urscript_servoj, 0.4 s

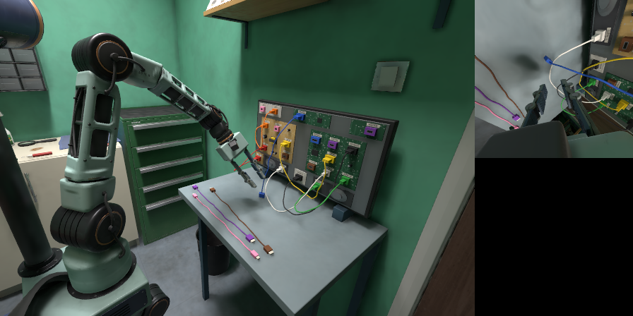R joints -30 13 -21 112 -41 44 -39, 548 -43 116, 39 -46 -80, 87 -9 48, 37. Torso joints 147. Base. Camera -14 -516 488, 65 67 -37, 72 -69 2
servoj([-0.5323, 0.2213, -0.3653, 1.9560, -0.7191, 0.7670, -0.6857])
rq_move(187)
set_torso([0.147])
set_base([0.000, 0.000, 0.0000])

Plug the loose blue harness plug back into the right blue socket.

servoj([-0.6214, 0.3065, -0.3765, 1.9630, -0.8486, 0.7732, -0.7552])
